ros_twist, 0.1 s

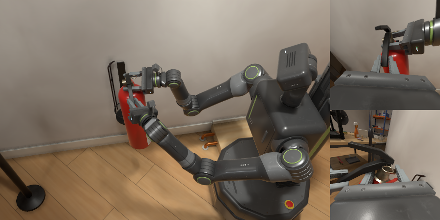R 702 -228 808, 98 -12 -13, -8 -96 27, 58. L 679 -130 789, 41 -90 -13, -88 -36 -31, 21. Camera 646 694 1697, -8 -64 -76, -99 11 1

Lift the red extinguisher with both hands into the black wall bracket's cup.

right_twist: {linear: {x: 0.000, y: 0.001, z: 0.089}, angular: {x: 0.00, y: 0.00, z: 0.00}}
right_gripper: {position: 0.048}
left_twist: {linear: {x: 0.000, y: 0.001, z: 0.089}, angular: {x: 0.00, y: 0.00, z: 0.00}}
left_gripper: {position: 0.000}
